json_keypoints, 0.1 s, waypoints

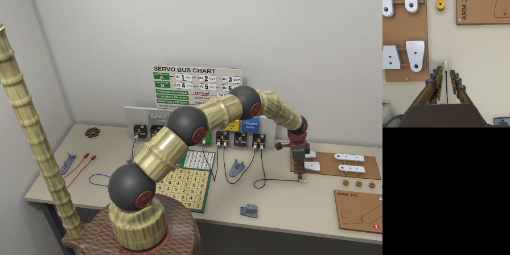R 655 -474 59, 2 -17 -99, -99 -12 0, 21. Base. Camera -543 -373 1264, 74 24 -63, 27 -96 -5
{"arm": {"points": [653.1, -453.5, 176.9, 675.7, -471.6, 58.6, 635.0, -476.3, 58.7]}, "base": [0.0, 0.0, 0.000]}

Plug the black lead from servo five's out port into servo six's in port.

{"arm": {"points": [654.4, -453.1, 141.3, 677.0, -471.6, 23.2, 636.4, -476.3, 23.2]}, "base": [0.4, -0.2, 0.000]}
